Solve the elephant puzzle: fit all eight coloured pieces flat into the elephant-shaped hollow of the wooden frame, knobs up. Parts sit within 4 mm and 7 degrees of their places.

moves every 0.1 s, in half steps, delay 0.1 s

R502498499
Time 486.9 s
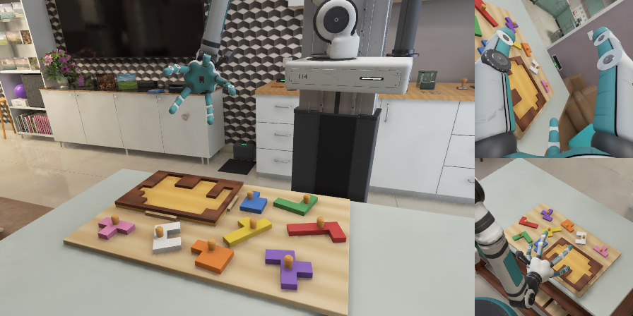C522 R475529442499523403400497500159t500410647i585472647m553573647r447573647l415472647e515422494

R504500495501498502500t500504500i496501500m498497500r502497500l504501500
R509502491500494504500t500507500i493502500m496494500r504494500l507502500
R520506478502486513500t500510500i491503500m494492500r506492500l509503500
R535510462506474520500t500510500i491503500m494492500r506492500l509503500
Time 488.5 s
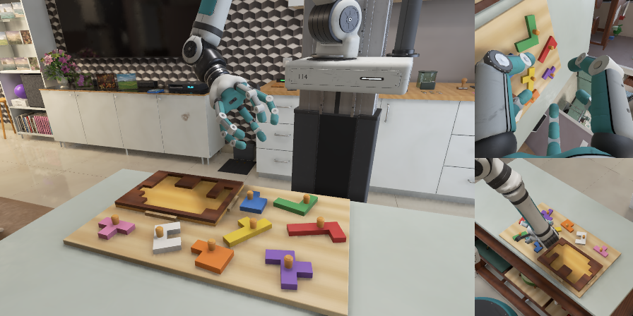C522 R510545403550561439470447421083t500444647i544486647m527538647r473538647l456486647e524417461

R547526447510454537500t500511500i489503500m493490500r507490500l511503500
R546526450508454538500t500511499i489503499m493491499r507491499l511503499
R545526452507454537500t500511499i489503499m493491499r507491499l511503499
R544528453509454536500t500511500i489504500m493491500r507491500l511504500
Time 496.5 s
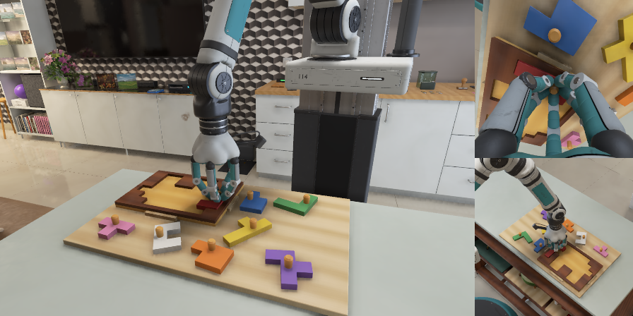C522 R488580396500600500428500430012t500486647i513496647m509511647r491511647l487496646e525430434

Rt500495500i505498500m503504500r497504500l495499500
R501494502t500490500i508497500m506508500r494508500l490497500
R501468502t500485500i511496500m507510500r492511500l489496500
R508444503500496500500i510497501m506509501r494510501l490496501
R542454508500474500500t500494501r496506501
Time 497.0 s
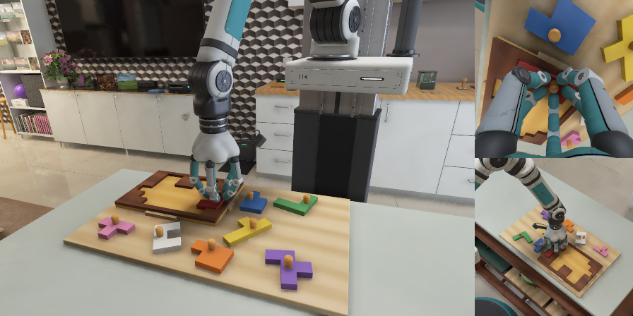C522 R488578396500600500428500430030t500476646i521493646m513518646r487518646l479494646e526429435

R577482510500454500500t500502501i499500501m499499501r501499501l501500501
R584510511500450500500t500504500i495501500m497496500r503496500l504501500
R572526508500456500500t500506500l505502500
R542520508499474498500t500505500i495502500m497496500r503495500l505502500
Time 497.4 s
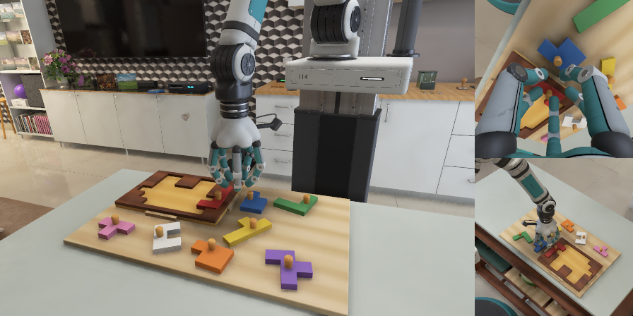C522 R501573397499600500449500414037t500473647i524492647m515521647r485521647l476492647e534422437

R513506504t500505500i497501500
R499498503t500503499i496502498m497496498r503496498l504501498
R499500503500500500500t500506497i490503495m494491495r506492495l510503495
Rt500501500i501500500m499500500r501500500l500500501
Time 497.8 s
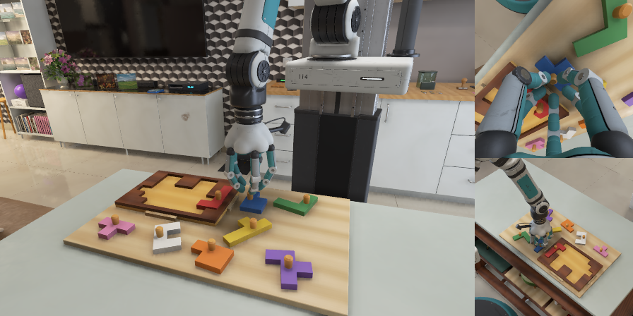C522 R506576398500600500460500408027t500479647i520493647m513517647r487517647l480494647e536423436

Rt500499501i503499502m502502502r499502502l497499502
hold
R499512503
R501526502t500501500i499500500m499499500r501499500l502501500
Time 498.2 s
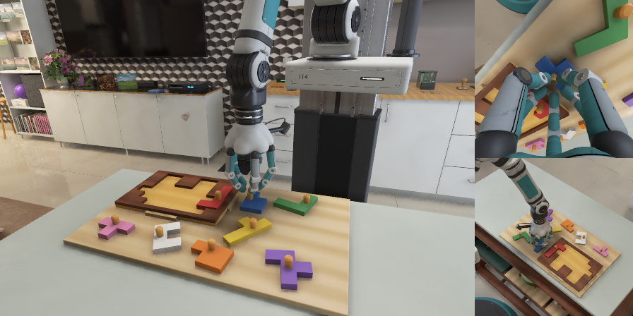C522 R506576398500600500460500408024t500480646i519494646m512515646r489516646l481494647e536423436

R500528500t500505500i495502500m497496500r503496500l505502500
R500520500
R499510503t500505500i495502500m497496500r503495500l505502500
Rt500505500i495502500m496496500r503495500l506502500
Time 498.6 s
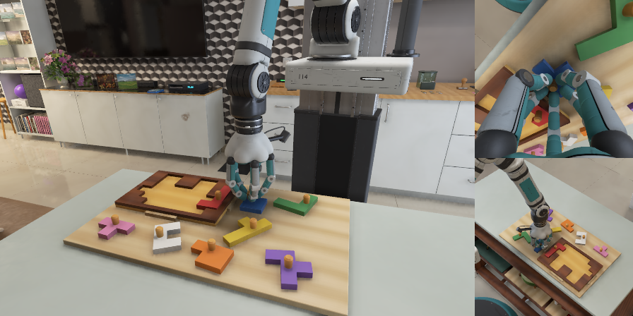C522 R506581398500600500460500408019t500482646i517495647m510514647r490514647l483495647e533426433

Rt500505500i495501500m496496500r503495500l506502500
R501494502500502500500t500499500m499499500r501499500l501500500
R497470504500510500500t500505497i492502495m495493495r505493495l508502495
R494446505499522498500t500510494i486505490m491488490r509487490l515505490
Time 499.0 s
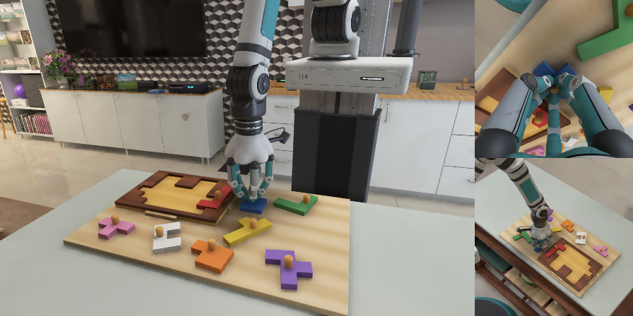C522 R506581398500600500459500409012t500486648i513496648m508511648r492511648l487496648e533426433

R485442510499548498500t500514492i482506487m489484487r512484487l519506487
R480454513500572500500m489485488r511485488
R476474514500582500500
R474488515500586500500t500512493i483506489
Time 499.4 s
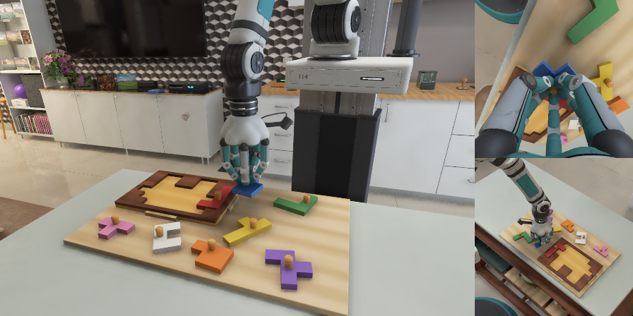C522 R503571400500600500431500427009t500487646i512496646m507509646r493509647l488496647e536420439

R472496516500588500500
R472498516500590500500
R474498515500590500500
R474498515500588500500
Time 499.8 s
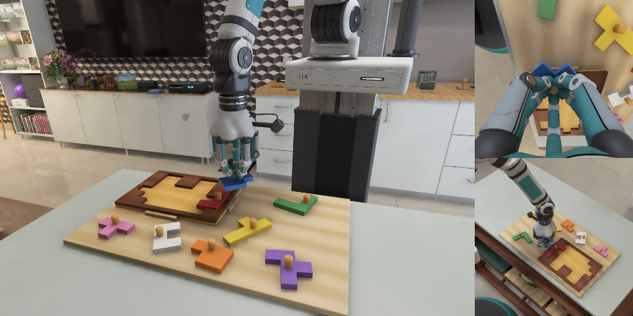C522 R498569402500600500403500476009t500487646i512496646m507509646r493509647l488496647e534420442

R475498517500588500500
R475498517500588500500
R474498515500588500500
R476500514500588500500
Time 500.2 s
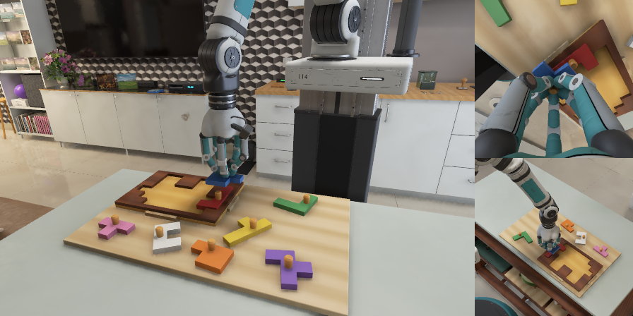C522 R492569406500600500412500548009t500487646i512496646m507509646r493509647l488496647e531420443

R475500517500590500500
R475498517500590500500
R474500515500588500500m490486489
R474504515501588502500
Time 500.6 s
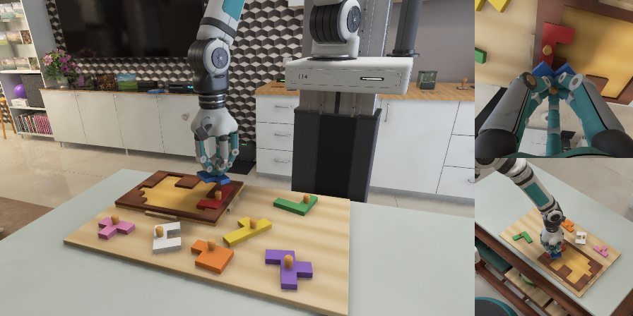C522 R487569408500600500454500589009t500487646i512496646m507509646r493509647l488496647e528421445

R476516514501586502500
R478528514500580500500
R485530510500558500500
R490524507498534501500
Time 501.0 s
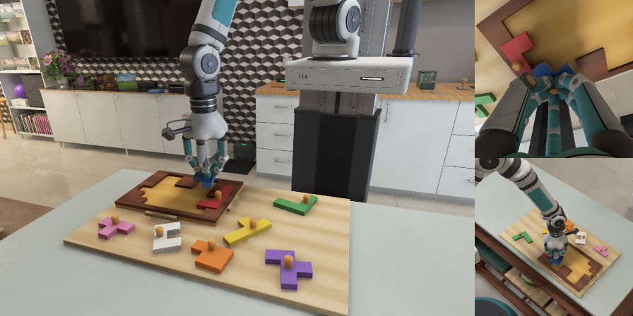C522 R482572411500600500517500599009t500487646i512496646m507509646r493509647l488496647e524424445

R497512504499516503500
hold
R501498502500500500500
hold
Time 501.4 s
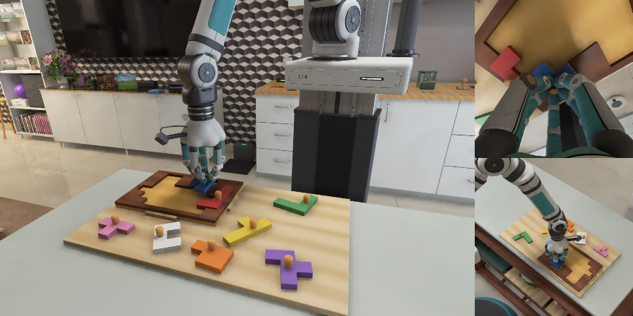C522 R479577412500600500539500592009t500487646i512496646m507509646r493509647l488496647e522426444

hold
hold
R504502503500502500500
R505506504499506498500
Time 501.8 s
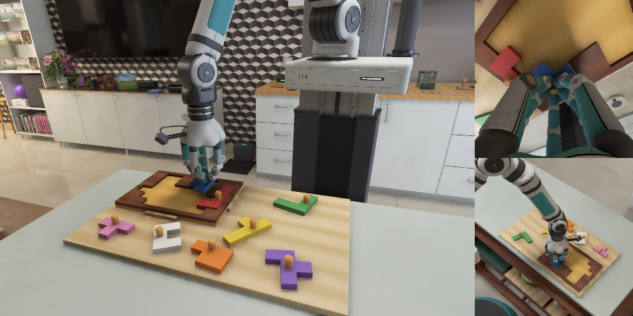C522 R479577412500600500539500592009t500487646i512496646m507509646r493509647l488496647e522427444

R505508504
R502508504
R502508504
R502508504
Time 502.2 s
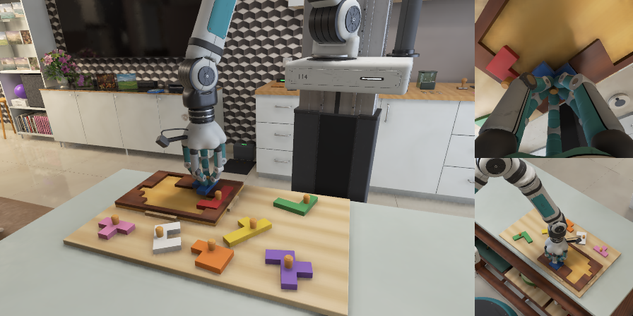C522 R480579413501600499541500591009t500487646i512496646m507509646r493509647l488496647e521428444

hold
R501502502t500513492m490487490r510485488
hold
hold
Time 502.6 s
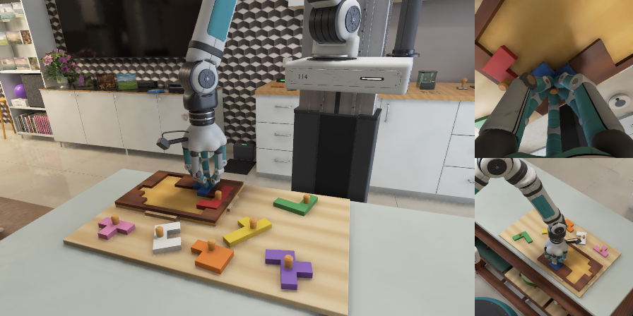C522 R480580413501600499541500591009t500487646i512496646m507509646r493509646l488496647e520428443

Rt500509495i487505492m492490493r507488492l514504492
R501502502t500503499i496502498m497496498r503496498l505501498
Rt500499500i501500500m501500500r500501500l499500500
hold
Rt500499499m500501499r500500499
Ri501500500m501501500r499501500l499500500
Rt500497500i503499500m502503500r498502500l497499500
R503498501t500494500i508497500m505507500r495507500l492497500
R503478501t500490501i513496500m508511500r492511500l487495500
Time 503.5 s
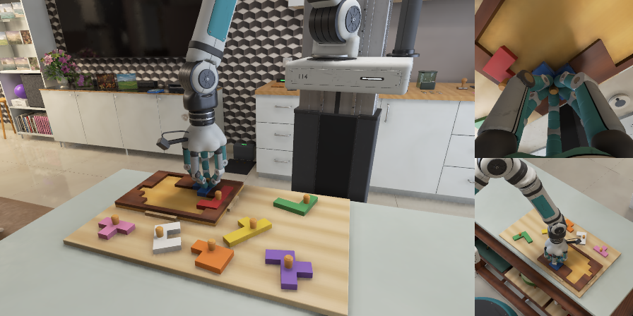C522 R480580413501600499541500591015t500484646i514496646m509512646r492512646l486496646e520429443

R504456498t500489500i514495500m508511500r491512500l487495500
R512452483500494500500t500492500i509497500r494508500l491497500
R526462462500488500500t500503500i498501500m499499500r501498500l502501500
R545478430500480500500t500505500i497501500r502497500l504501500
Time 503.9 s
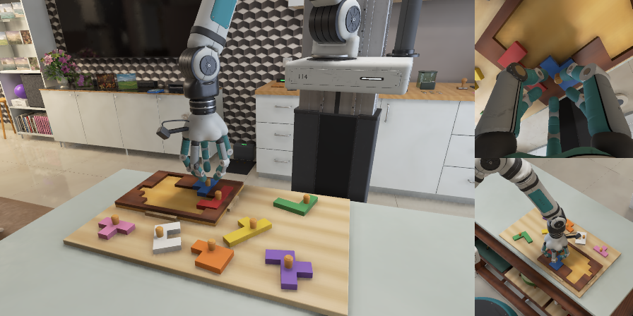C522 R482572410501600499539500592041t500472646i527491646m517523646r483523646l473491646e524424445

R559490405500472500500i496501500
R567498394500468500500t500503500i496501500m498497500r503497500l504501500
R570502395500468500500m498497500r502497500l504501500
R569512398500470500500t500501500i500500501m500501500r501500500l500501500
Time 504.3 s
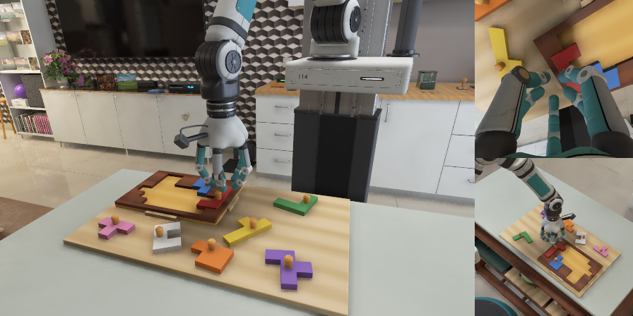C522 R493570393500600500522500598031t500478646i523492646m514519646r486520646l478492646e532424437

R563520403500472500500t500504499i495502498m497496498r503496498l505502498
R545522430497478499500t500501500i499500500m500500501r500499500l501501500
R526518462497486499500t500501499i497501499m499498499r501498499l502501499
R510508488t500505497i492503496m495494496r505493496l508502496
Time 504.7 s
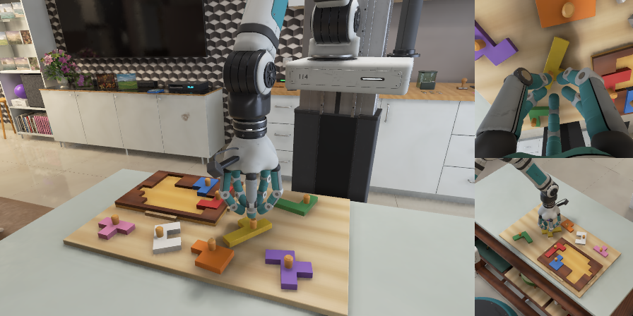C522 R507575372500600500500500600025t500481646i520494646m512517646r488517646l481494646e538430425

R501502497t500499501i500500501m500499501r500500501l499500501
Rm501501502
R499498503
Rl498499501
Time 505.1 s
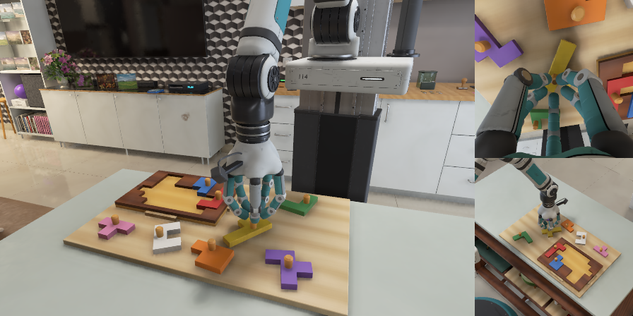C522 R507576370500600500499500600024t500480647i519494646m512516646r488516646l481494646e538432424

hold
hold
R499498503
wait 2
R497512504
R497526504t500502500i498501500m499499500r501499500l502500500
R497528504t500506500i495502500m497496500r503496500l505501500
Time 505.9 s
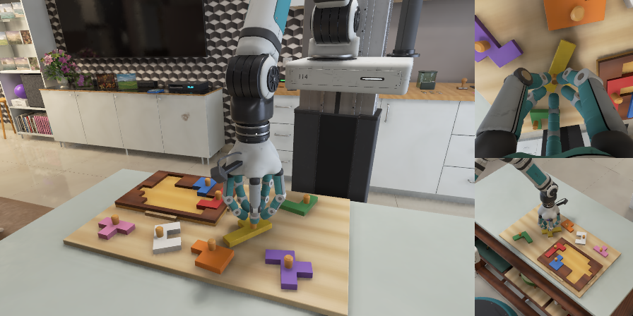C522 R507577371500600500499500600025t500480647i519494647m512516646r488516646l480494647e538432424

R499520503l505502500
R499510503t500506500i495502500m497496500r503496500l505502500
Rt500506500i494502500m497496500r503496500l505502500
Rt500506500i494501500m497496500r503496500l505502500
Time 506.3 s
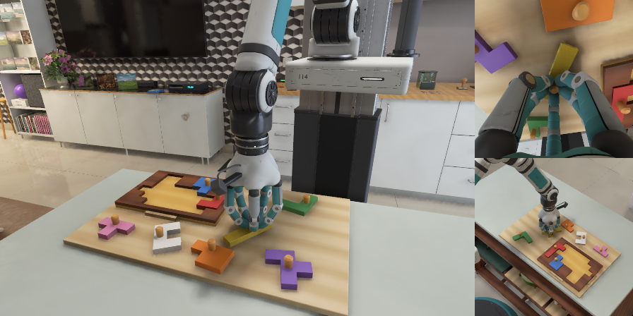C522 R507582371500600500499500600015t500486647i515496647m509513647r491513647l485495647e536435421

R499494503500498500500t500501499i494502499m499499499r501499499l506502499
R495470507500490500500t500505497i494501497m496495497r504495497l506502497
R485446514500476500500t500510494i488504492m492489492r508489492l512503492
R470442529500450500500t500514491i482505487m488484488r511484488l518505487
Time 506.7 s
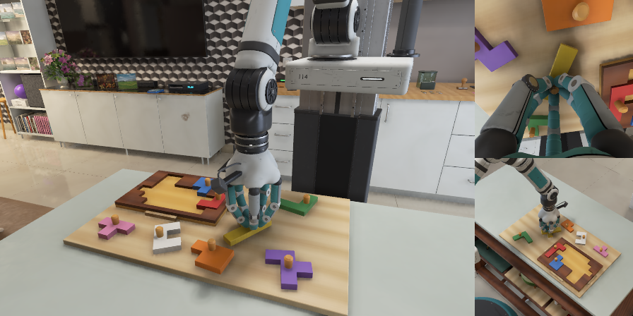C522 R507581371500600500498500600013t500488648i512496648m509512648r491512647l487496648e537434423

R454454541500424500500t500514492i481506487m488484488r512484488
R448472547500412500500l518506488
R447488550500410500500i482505488
R446496548500410500500
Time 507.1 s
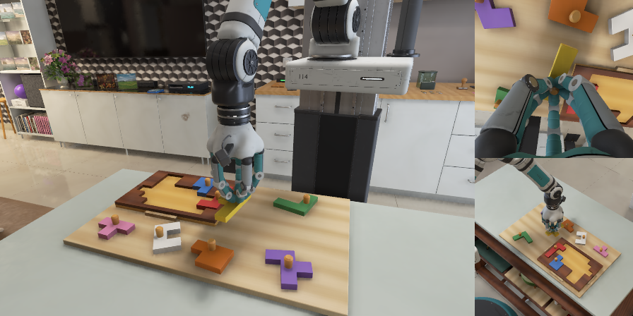C522 R499570377500600500456500590009t500489647i511497647m508511647r492511647l488496646e535427431

R448498547500410500500
R448498547500408500500
R448498549501408502500
R446498548501410502500
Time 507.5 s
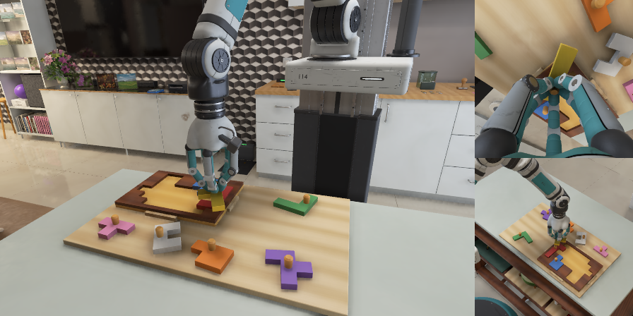C522 R486569388501600500406501535009t500489647i511497647m508511647r492511647l488496646e529427436

R448498547500410500500
R449500546500412500500
R451502545501416502500
R464510534501434502500
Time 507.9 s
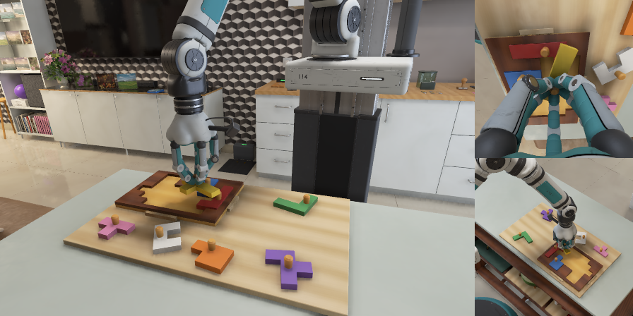C522 R475569398500600500405500470009t500489647i511497647m508511647r492511647l488496646e523428441

R481522521500462500500
R493526508500484500500
R497522504
R501514502
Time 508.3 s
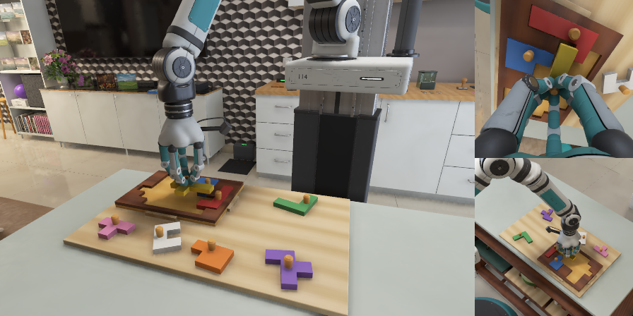C522 R469573403501600500419500441009t500489647i511497647m508511647r492511647l488496646e519431442

hold
R503500501
hold
hold
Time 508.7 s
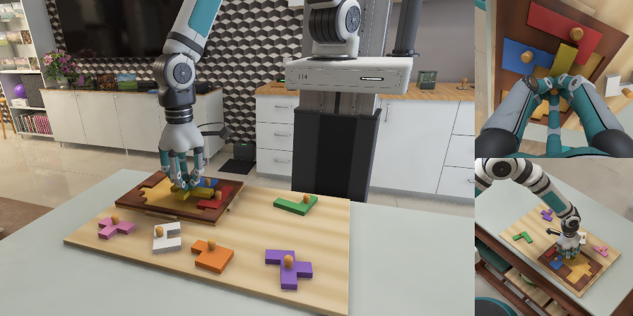C522 R469576403500600500420500440009t500489647i511497647m508511647r492511647l488496646e518432441

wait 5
R503502501499502498500
R504504500499504498500
R503510501
R501514502
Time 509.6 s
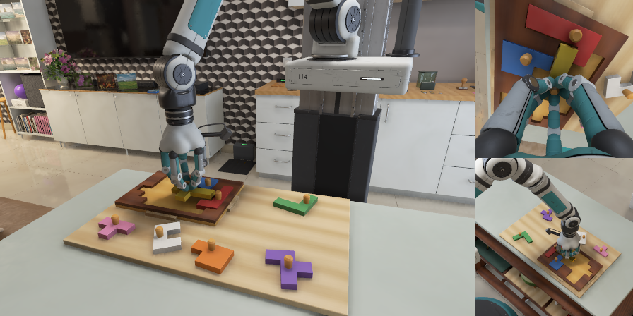C522 R470576403501600500419501441009t500489647i511497647m508511647r492511647l488496646e518432441

R501514502
R501510502
hold
hold
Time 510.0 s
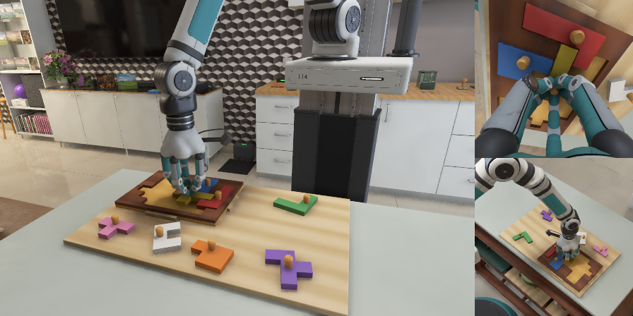C522 R470579403501600500419501442009t500489647i511497647m508511647r492511647l488496646e517434440

hold
R501500502t500507497i491503495m494492495r506491495l509503495
R501502502t500501500i499500500m500499500r500499500l501500500
Rt500499500i501500500m500501500r500501500l499500500
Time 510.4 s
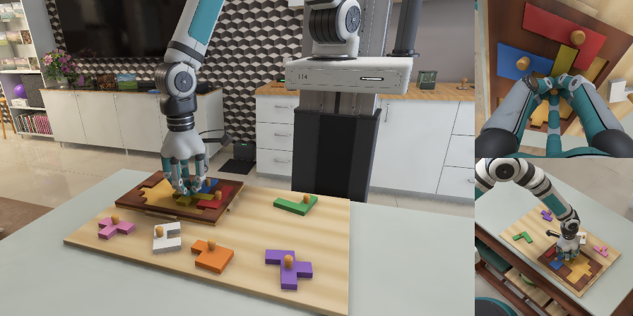C522 R470580403501600500419501442009t500489647i511497647m508511647r492511647l488496646e517434440

hold
Rt500499499i501500499m500501499r500501499l500500499
Rr499501499l499500499
Rt500495500i505498500m503504500r497504500l495498500
R501498502t500489500i509497500m505508500r494508500l491497500
R501482502t500484499i514495499m508512499r493509500l489496500
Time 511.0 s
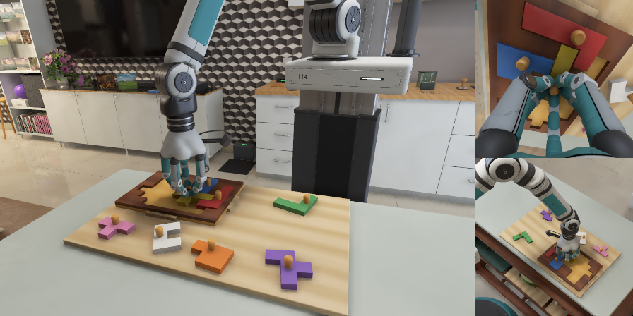C522 R470580403501600500419500442015t500487646i514496646m510513646r490513646l486496646e516434440

R501468502500502500500t500485499i512496500m508511500r493510500l489496500
R495464498500506500500t500493500m504506500r496506500
R483472488500514500500t500502501i499500501m499499501r501499501l502501501
R457484468500536500500t500508501m496494501l504501501
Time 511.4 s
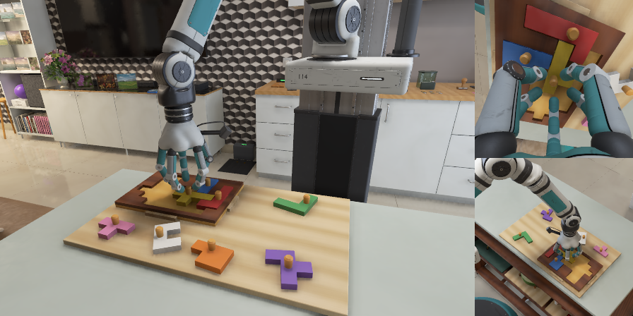C522 R469574402501600500417501445044t500470646i527491646m518524646r483524646l473491646e518432441

R428492447500560500500t500505500i495501500r503496500
R410498434500576500500t500505500i495502500m497496500r503495500l505502500
R404500430501584502500t500502500i497501499m498498499r502497499l504501499
R407506433501582502500t500506497i492502496m495493496r505493496l509503495
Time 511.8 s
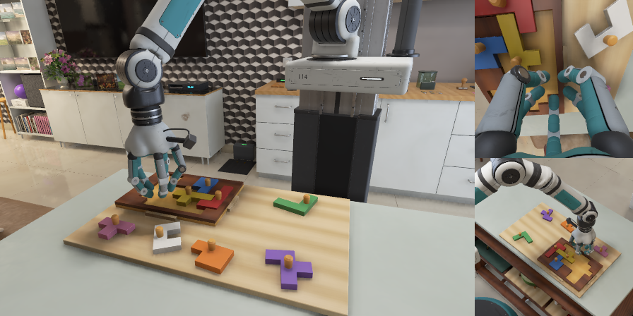C522 R453573390501600500401501488031t500477647i522493647m514519647r486519647l479493647e513440437

R416510437501574502500t500502500i498500500m499498500r502498500l501500500
R436510454498556501500t500504498i495502498m497495498r503496498l505502498
R460508471498536501500t500507497i491503495m494492495r506492495l510503495
R482502487499518503500t500498501i502500501m501501501r499501501l498500501
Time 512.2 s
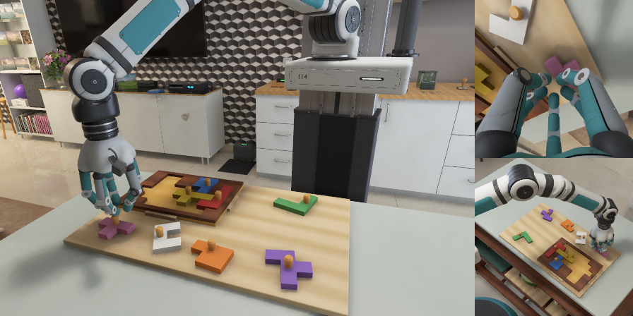C522 R438575379501600501405501533022t500481646i518494645m511515646r489515645l483494646e506458432

R495500496t500496502m503504503l494498503
Ri506498504
hold
hold
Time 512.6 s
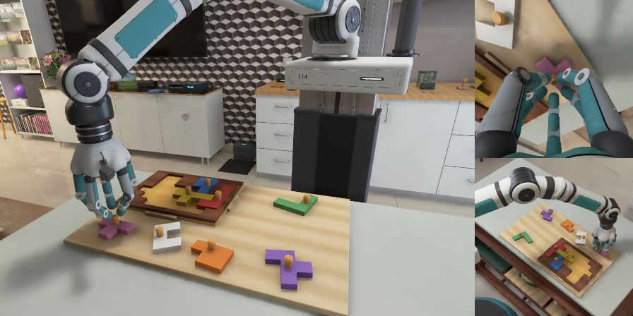C522 R435576377500600501408500540023t500480646i519494646m511515646r489515646l482494646e505462431

R501508502
R499522503498500501500i499500500m499499500l501500500
R499528503t500504500i496501500m497496500r502497500l504501500
R501522502i495501500l505502500
R503512501t500504500i495502500m497495500r503496500l505502500
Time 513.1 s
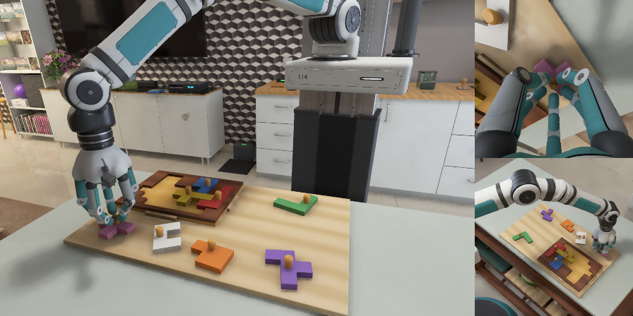C522 R435579377500600500408500540024t500480646i519494647m511516647r488516646l481494647e504464431

Rt500504500i495502500m497495500r503496500l505502500
Rt500504501i495502500m497495500r503496500l505502500
R501496502500498500500t500504501i495502500m496495500r503496500l506502500
R504474503500492500500t500499500i499500499m499499499r503496500l501500499
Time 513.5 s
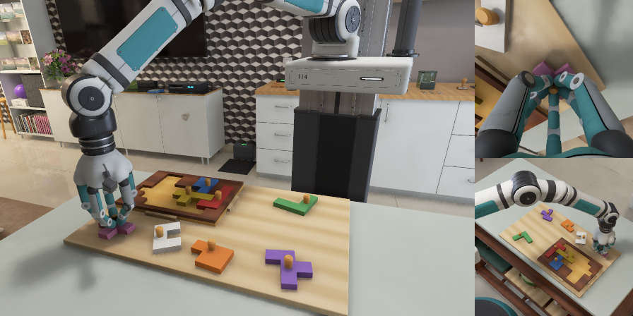C522 R435582377500600500408500540013t500485646i514496647m508511647r491512647l486496647e504465430

R509448504500480500500t500505497i492502495m495493495r504495496l508502495
R519440506500456500500t500510494i486505491m490487490r508489491l515505490
R530450510500432500500t500514491i481507487m487483486r511485487l520507486
R535468511500418500500m488484487r510486489l519507488
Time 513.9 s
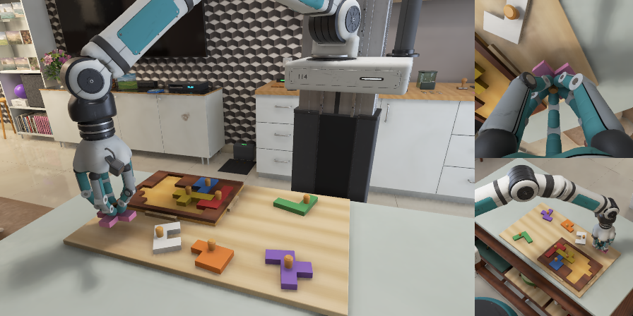C522 R437573378500600500403500524010t500486647i512496647m507509647r493510647l488496647e506458432

R535484511500412500500i482506488l519506488
R536496513500410500500t500512493
R538498512500410500500
R538498512502410499500
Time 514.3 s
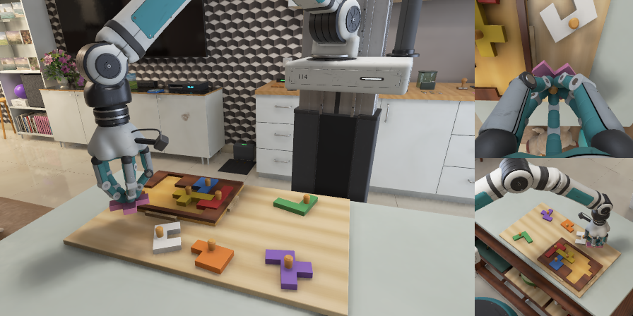C522 R444569380500600499408499461009t500487646i511496646m507509647r493509646l488496647e510449433

R536498513502410499500
R536498513500410500500
R536498513500410500500
R536498513500410500500
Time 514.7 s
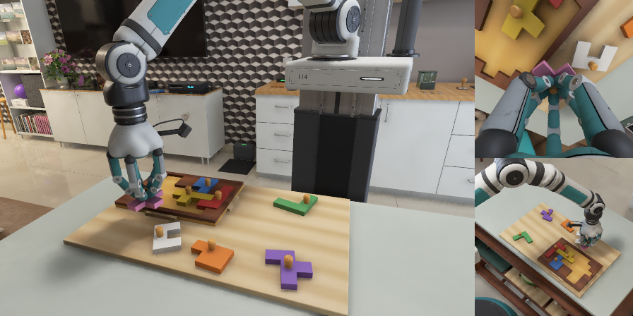C522 R452569382500600500452500412009t500487646i511496646m507509647r493509646l488496647e513443434

R535498511500410500500
R538498512500410500500
R538498512500410500500
R536500513500410500500
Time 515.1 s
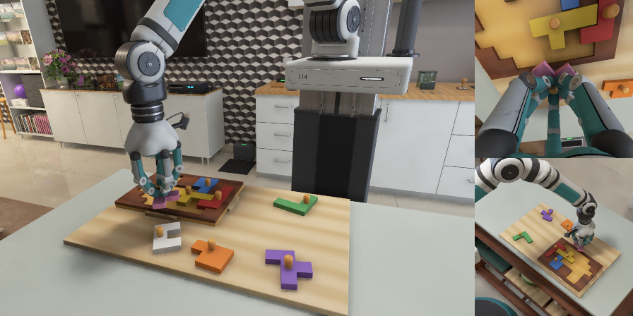C522 R458569384500600500509500400009t500487646i511496646m507509647r493509646l488496647e517438435

R533502512500410500500
R533512512500412500500
R533522512500416500500
R527526509500436500500
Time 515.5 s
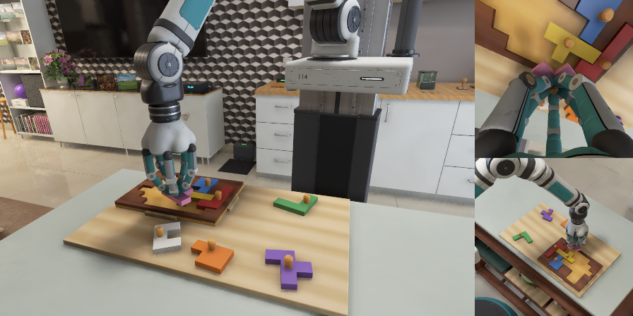C522 R466570387500600500569500428009t500487646i511496646m507509647r493509646l488496647e520435435

R517522507500460500500
R508512503500480500500
hold
R501498502
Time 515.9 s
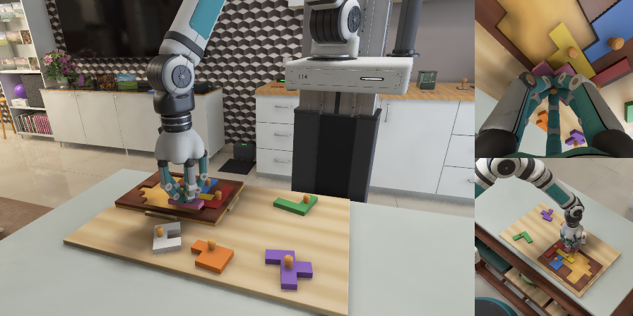C522 R471575388500600500593500462009t500487646i511496646m507509647r493509646l488496647e520436434

hold
hold
R502502504497502499500
R504506503496502497500
R503510501
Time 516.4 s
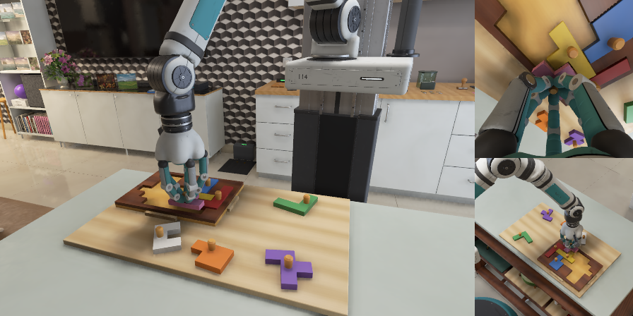C522 R471576388500600500593500463009t500487646i511496646m507509647r493509646l488496647e520436434

R500514500
R501514502
R501510502i483506489r510485488
hold
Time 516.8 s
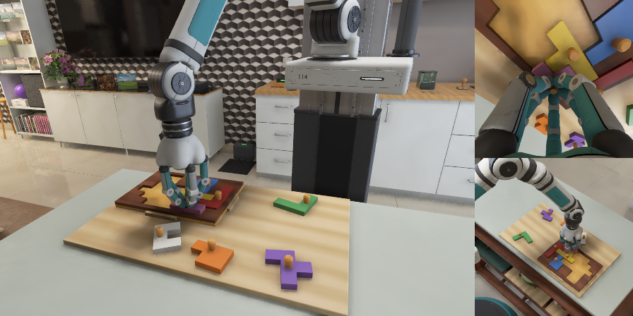C522 R471579388502600499593498463009t500487646i511496646m507509647r493509646l488496647e518438433

R501500502
hold
hold
R501500502t500506497i491503495m494491495r505492495l510503495
Rt500499500i499500500m500499500r500499500l501500500
